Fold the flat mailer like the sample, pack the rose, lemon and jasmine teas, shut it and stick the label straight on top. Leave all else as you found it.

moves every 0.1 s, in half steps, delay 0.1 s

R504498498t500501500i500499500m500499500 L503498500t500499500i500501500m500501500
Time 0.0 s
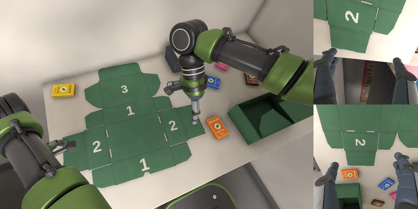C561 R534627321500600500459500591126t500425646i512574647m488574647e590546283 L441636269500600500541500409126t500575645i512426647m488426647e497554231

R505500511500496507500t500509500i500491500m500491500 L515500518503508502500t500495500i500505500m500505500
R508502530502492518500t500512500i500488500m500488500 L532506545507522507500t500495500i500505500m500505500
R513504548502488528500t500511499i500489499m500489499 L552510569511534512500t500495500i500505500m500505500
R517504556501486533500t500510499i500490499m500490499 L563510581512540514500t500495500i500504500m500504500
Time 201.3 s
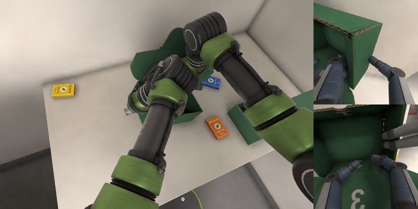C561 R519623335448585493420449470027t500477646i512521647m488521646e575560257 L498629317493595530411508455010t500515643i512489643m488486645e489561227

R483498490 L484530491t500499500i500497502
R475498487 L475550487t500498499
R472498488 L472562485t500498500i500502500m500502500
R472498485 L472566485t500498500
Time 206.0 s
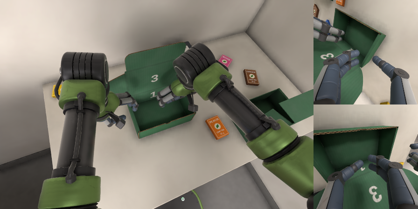C561 R519633324457590503416462460012t500485645i512514647m488514646e578563246 L486624310548582530445556438031t500525645i512477647m488477646e479563218

R493536490 L486466485499476460500
R491536491 L486466488500474458500
R489536495 L486468492500474458500
R489536495 L486470495500474458500
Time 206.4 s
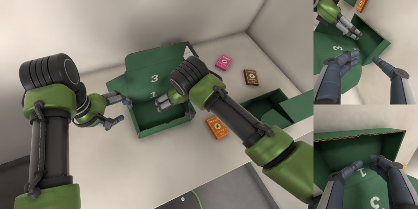C561 R518639323458591504416463460013t500484645i512515647m488515647e577563247 L483618308561569538469566431031t500525645i512477647m488477646e477563215

R489536495 L486472500500476458500
R491536496 L485474504502476460500
R494538498 L485474511500476461500
R496538499 L483476517499474460500
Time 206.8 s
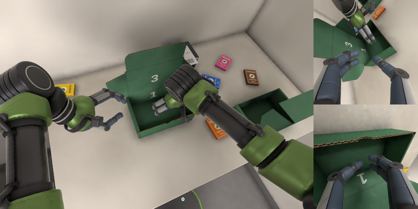C561 R516646322458591504416463459013t500484645i512515647m488515647e575562249 L481613309570553548496570429031t500525645i512477647m488477646e476563215

R496538499 L484476523499474460500
R494538501 L483478525500474458500
R497536500 L484478526502476460500
R502530501 L484480523502476460500
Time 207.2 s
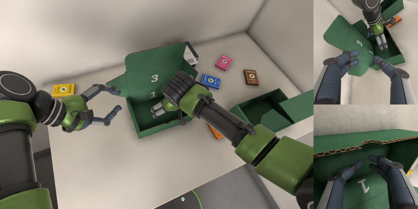C561 R515653323458591504416463459013t500484645i512515647m488515647e573561252 L478609313572536559524567430031t500525645i512477647m488477646e473563218

R504524501 L485478524500476461500
R507524500 L484478526499474460500
R507524497t500496502 L486478530500474458500
Rt500493503 L489478536500474458500
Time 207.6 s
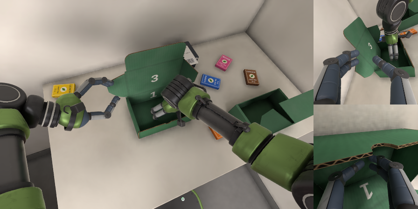C561 R515656323458591505416463459007t500491642i512515647m488515647e572561253 L475605318569519569549558435031t500525645i512477647m488477646e471562220

Rt500490505 L491482533500480466500
Rt500488505 L494488523499488480500
Rt500487506
Rt500485506 L500498500501498498500
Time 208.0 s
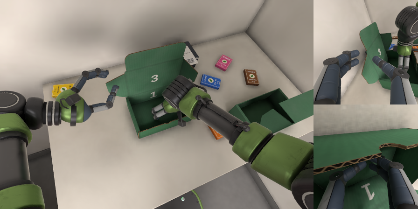C561 R516656324458591505416463459005t500493641i512515647m488515647e572561253 L474602323564507577565548441031t500525645i512477647m488477646e470562221

Rt500483507
Rt500482507
Rt500480508 L503498507
Rt500479508 L517492539499496494500
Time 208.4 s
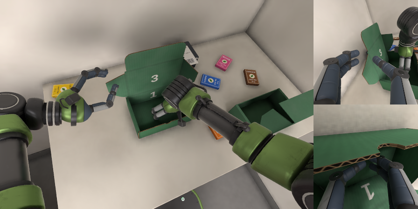C561 R516656324458591505416463459006t500492642i512515647m488515647e572561253 L474601323564506577566548442031t500525645i512477647m488477646e470562221

Rt500477508 L532486569500494490500
Rt500476508 L550488572
Rt500475507 L560492557
Rt500474507 L566498539505500506500
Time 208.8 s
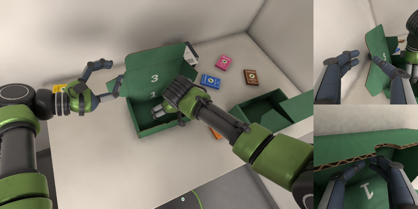C561 R515656323458591505416463459007t500490643i512515647m488515647e572561253 L478600331562504578569545443031t500525645i512477647m488477646e469560226

Rt500473507 L565498529510500514500
Rt500471507 L546500518515504520500
L523500509517506522500
Rt500470507 L505500503518508523500
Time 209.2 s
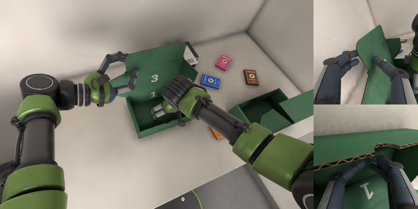C561 R515655323458590505416463459008t500490643i512515647m488515647e572561253 L489599337562504578565554446031t500525645i512477647m488477646e472561227

Rt500470507 L500500500518510523500
Rt500469507 L500500500517510524500
L500496500519510525500
Rt500468506 L500494497518510527500
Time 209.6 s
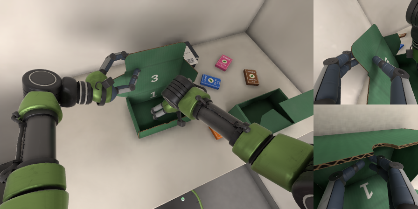C561 R515655323458590505416463459009t500489644i512515647m488515647e572561253 L490599337566504575553568449031t500525645i512477647m488477646e472561227

L500494497518510527500
Rt500467506 L500496497518510527500
L501500496520508524500
Rt500467506 L501502496519508521500
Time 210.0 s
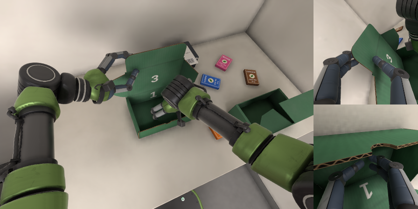C561 R515655323458590505416463459010t500488644i512515647m488515647e572561253 L489598336570507571539580455031t500525645i512477647m488477646e473561225

Rt500467506 L502502494519508521500
L501502496519508521500
Rt500466506 L502502494521508519500
L500504493521508519500
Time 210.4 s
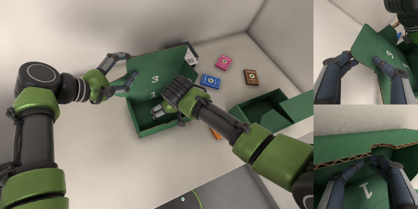C561 R515655323458590505417463459010t500488644i512515647m488515647e572561253 L489598335572507569526589463032t500525645i512476647m488477646e474562223

Rt500465506 L500504493521508519500
L500504493521508519500t500499501i500502499
Rt500465505 L502504494522508521500t500499500
Rt500464505 L500506493522506521500t500496499i500506498m500503499
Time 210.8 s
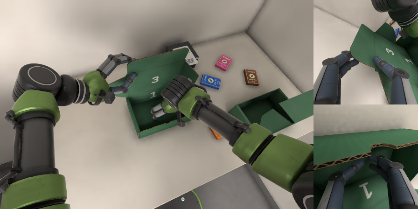C561 R515655323458590505417463459010t500488644i512515647m488515647e572561253 L490599333575507566514595474033t500525646i512474647m488477646e475562221

L499506494521506519500t500493498i500508498m500505499
L499508494522508518500t500494498
L499508494522508518500m500502500
L499508494522508518500t500496499i500507498
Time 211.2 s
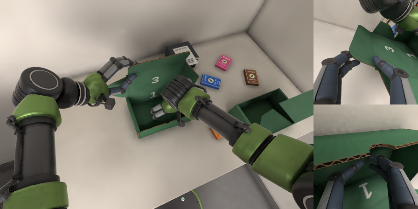C561 R515655323457590505417463459011t500487644i512515647m488515647e572561253 L490600331577507564503599486029t500523645i512473647m488481646e475563219

L499510494523506519500t500498500i500507499m500499501
L503516492527506524500t500499500i500507499m500498501
L505522489532504527500m500498500
L508530489537504531500i500508498
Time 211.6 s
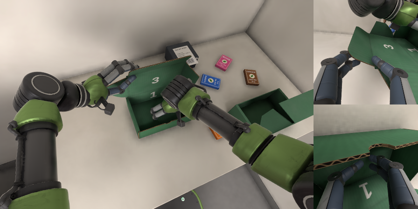C561 R515655323457590505417463459011t500486644i512515647m488515647e572561253 L490601329579507561491600500029t500522645i512470648m488480646e477563215

L508536489537502531500t500502500
L507542493535502530500t500503501
L507548497532502525500
L504552505525502520500t500501500i500513498m500502500
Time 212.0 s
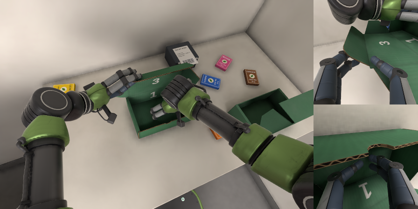C561 R514655323457590505417463459012t500486644i512515647m488515647e572561253 L491606327579507561475594522030t500520644i512467648m488479646e479564211

L501556508518500515500t500498500i500515498m500503500
L499552512507500507500t500496499i500517497m500504499
Rt500466505 L499550512497498500500t500503501i500511499m500499500
L500548514484498491500t500505501i500509498
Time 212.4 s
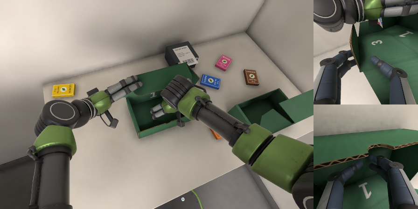C561 R514655323457590505417463459012t500486644i512515647m488515647e572561253 L491613328579506561469590531030t500519644i512472648m488473647e478563213

R508526499498500499500t500467505 L500550514473498483500i500508498m500507499
L496546519466498476500i500509498m500512498
L492538521464496475500i500507498m500514497
R508526499 L493526517472498480500m500515497
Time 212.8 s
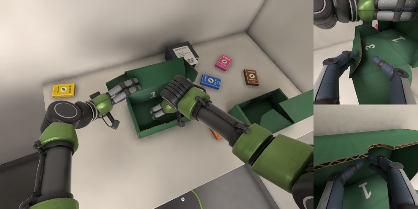C561 R514655323458590505417463459012t500486644i512515647m488515647e572561253 L491619329579506561476595521034t500524645i512477647m488468648e476563218

Li500498500m500516497
Rt500467506 Li500496501m500515497
hold
Lm500510497
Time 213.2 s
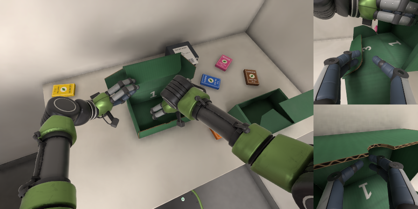C561 R514655323458590505416463459011t500486644i512515647m488515647e572561253 L490622331579507561484598510029t500524645i512478646m488478647e474562223

hold
R508526499t500468506
Lt500499500i500501500m500506498
L489502492t500495500i500504500m500501500
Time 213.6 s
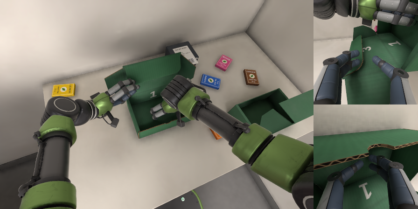C561 R515655323458590505416463459011t500486644i512515647m488515647e572561253 L490622331579507561484598509028t500524645i512477646m488480646e474562224

L473502476m500499500
L456502459t500495500i500504500m500499501
L446502448t500499500i500500501
L448498449494502508500t500495498i500503499m500506499
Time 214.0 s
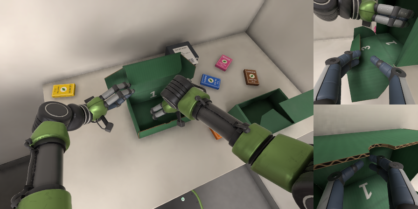C561 R515655323458590505416463459011t500487644i512515647m488515647e572561253 L483622325579507561484598509022t500519645i512481647m488478647e474562219

L458494458485506518500t500494497i500505498m500507498
L468490470478508528500t500501501i500501500m500501500
L470488476474510533500t500500501i500501500m500501500
L472488478475510536500t500492497i500507498m500507498
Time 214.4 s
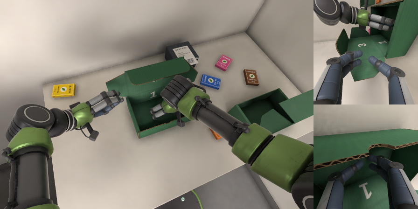C561 R515655323458591505416463459011t500487644i512515647m488515647e572561253 L477621318579524557471596500017t500517645i512483646m488482646e475563214

L471490479475512536500t500501500i500499500m500499500
L471492482473512535500t500495498i500504499m500504499
L470492486474512533500t500505503i500497502m500498502
L471496496474510533500
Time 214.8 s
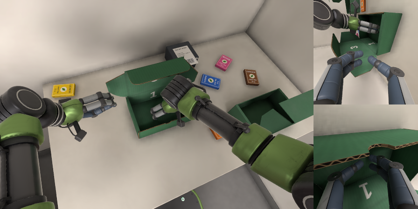C561 R515655323458591505416463459011t500487644i512515647m488515647e572561253 L471620314575548546451587488010t500513644i512486645m488485645e476563214

L473500503475510536500t500504502
L472504515475510536500
L472506522475510536500
L472510529473512535500
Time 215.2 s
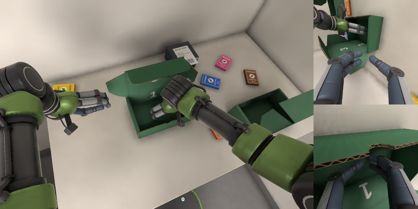C561 R515655323458591505416463459011t500487644i512515647m488515647e572561253 L466620314565569533434572480016t500517646i512484647m488484647e474562220

L471512534473512535500
L468510549475510532500
L463510567479508529500
L467506589485506521500
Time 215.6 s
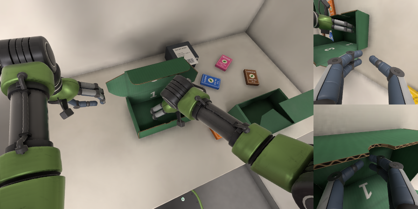C561 R515655323458591505416463459011t500487644i512515647m488515647e572561253 L460623321552583519420555475016t500517646i512484647m488484647e471558234

L477504606
L513502600
L558500580
L575500533502500497500
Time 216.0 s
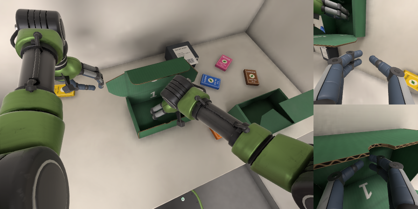C561 R515655323458591505416463459011t500487644i512515647m488515647e572561253 L460623337548587514417550475016t500517646i512484647m488484647e469549252

L564500486504500491500
L540502447506494485500
L521502432507490480500
L518504429508484479500
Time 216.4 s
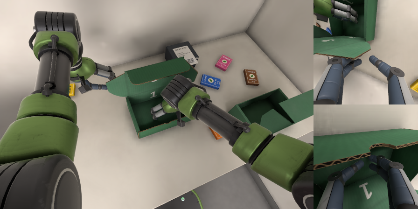C561 R515655323458590505416463459010t500487644i512515647m488515647e572561253 L469623332553583518422556474016t500517646i512484647m488484647e472554244

L527504434508480479500
Rt500466506 L543506442509478477500
L558506453510478475500
L568506470511478474500
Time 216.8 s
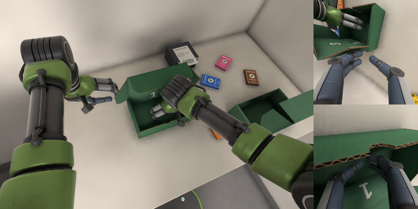C561 R515655323458591505416463459010t500487644i512515647m488515647e572561253 L475623322561574530433568469015t500517646i512485646m488484647e475560228

L575504487512480472500
L572504502514484473500
L562504512516486474500i500497501
L553504522511488481500i500496501
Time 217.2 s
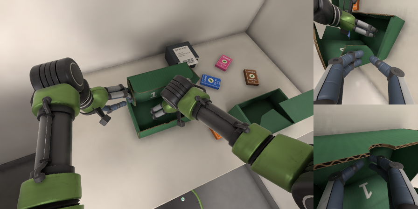C561 R515655323458591505416463459011t500487644i512515647m488515647e572561253 L487624321567561542448580468014t500517646i512485647m488486646e477562220

L547506531505488489500i500498500
L540502540502490497500i500500499m500496501
L534502546501490498500i500501500m500495501
L524502549500488500500
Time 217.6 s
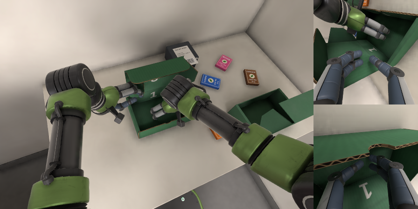C561 R515655323458591505416463459011t500487644i512515647m488515647e572561253 L494624326567556548454583467015t500517646i512484646m488487646e478562222

L514502549500488500500m500495502
Rt500466506 L506502543m500495502
L499502536500496500500
L497500525
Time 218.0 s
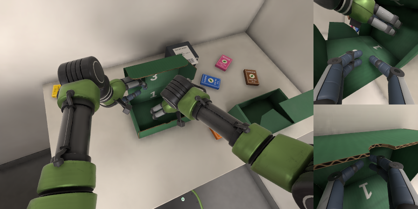C561 R515655323458590505416463459011t500487644i512515647m488515647e572561253 L495624333565556552456583465016t500517646i512484647m488484647e478561227

hold
Rt500465506
hold
L500502503
hold
L501502496
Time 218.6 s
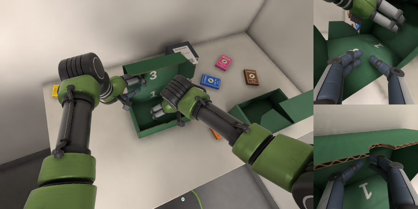C561 R515655323458590505416463459011t500487644i512515647m488515647e572561253 L495624335565556552457583465016t500517646i512484647m488484647e478560229

Rt500465505 L502502472500504500500
L500502448500508500500
L485502438500510500500m500499500
L470502442498512503500m500501500
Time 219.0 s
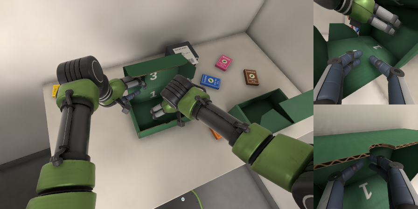C561 R515655323458590505416463459011t500487644i512515647m488515647e572561253 L495624331566556551456583466017t500517646i512484647m488481648e478561225

L453500455493516510500
L441500466488520516500
L425498479486520520500m500501499
L422500486486518520500m500502499
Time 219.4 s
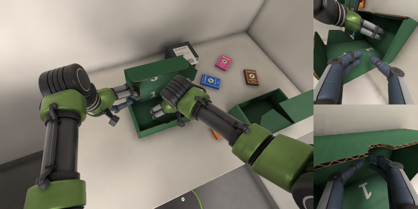C561 R515655323458590505416463459011t500486644i512515647m488515647e572561253 L486624321567561542447579468017t500517646i512484647m488482647e477562221

L446500494
Rt500466506 L474502499
hold
hold
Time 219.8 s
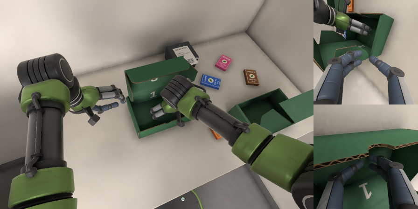C561 R515655323458591505416463459011t500486644i512515647m488515647e572561253 L477624319565568535440573468016t500517646i512484647m488484647e475562224

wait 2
Rt500467506
L501502506
L503502507
L503502507
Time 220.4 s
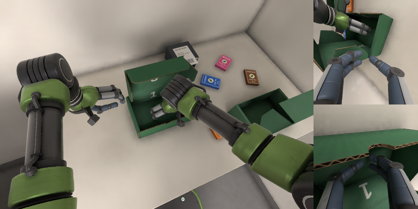C561 R515655323458590505416463459011t500486644i512515647m488515647e572561253 L477624319565568535440573468016t500517646i512484647m488484647e475562224

L503502507
hold
hold
hold
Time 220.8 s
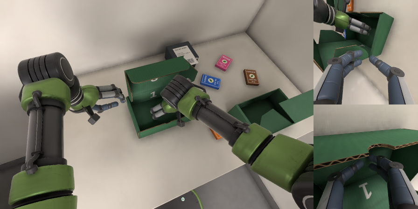C561 R515655323458590505416463459011t500486644i512515647m488515647e572561253 L477624320565568535440573468016t500517646i512484647m488484647e475561224

R495504494 L509502470499502512500t500499500i500501500
R484482488 L518502439500504524500m500501500
R484466488t500469505 L538504432500506532500
R496456492t500477503 L557504447500506534500m500501500
